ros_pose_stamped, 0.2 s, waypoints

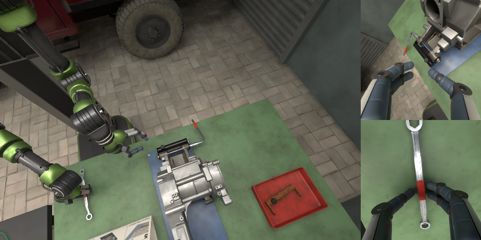R 498 67 797, -1 5 -100, -6 100 5, 24, tips 0 -21 145, 12 20 147, -12 20 147. L 431 423 1010, 1 66 -75, 64 -58 -50, 29, tips 0 23 145, 12 -22 147, -12 -22 146. Base. Camera 709 530 1682, -43 10 -90, 33 94 -5
right_pose: {position: {x: 0.4976, y: 0.0667, z: 0.7974}, orientation: {x: 0.031, y: -0.999, z: -0.023, w: 0.002}}
right_gripper: {position: 0.0236}
right_thumb: {thumb_x: 0.0000, thumb_y: -0.0209, thumb_z: 0.1450}
right_index: {index_x: 0.0115, index_y: 0.0197, index_z: 0.1467}
right_middle: {middle_x: -0.0115, middle_y: 0.0200, middle_z: 0.1467}
left_pose: {position: {x: 0.4306, y: 0.4232, z: 1.0099}, orientation: {x: -0.881, y: -0.317, z: -0.122, w: 0.329}}
left_gripper: {position: 0.0286}
left_thumb: {thumb_x: 0.0000, thumb_y: 0.0235, thumb_z: 0.1450}
left_index: {index_x: 0.0115, index_y: -0.0223, index_z: 0.1467}
left_middle: {middle_x: -0.0115, middle_y: -0.0221, middle_z: 0.1464}
base: {forward: 0.0000, left: 0.0000, turn_left: 0.000}

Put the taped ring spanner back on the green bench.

right_pose: {position: {x: 0.4981, y: 0.0669, z: 0.7983}, orientation: {x: 0.034, y: -0.999, z: -0.028, w: 0.000}}
right_gripper: {position: 0.0186}
right_thumb: {thumb_x: 0.0000, thumb_y: -0.0189, thumb_z: 0.1455}
right_index: {index_x: 0.0115, index_y: 0.0175, index_z: 0.1467}
right_middle: {middle_x: -0.0115, middle_y: 0.0177, middle_z: 0.1466}
left_pose: {position: {x: 0.4311, y: 0.4233, z: 1.0100}, orientation: {x: -0.882, y: -0.318, z: -0.123, w: 0.325}}
left_gripper: {position: 0.0294}
left_index: {index_x: 0.0115, index_y: -0.0226, index_z: 0.1466}
left_middle: {middle_x: -0.0115, middle_y: -0.0223, middle_z: 0.1465}
base: {forward: 0.0001, left: 0.0001, turn_left: 0.000}
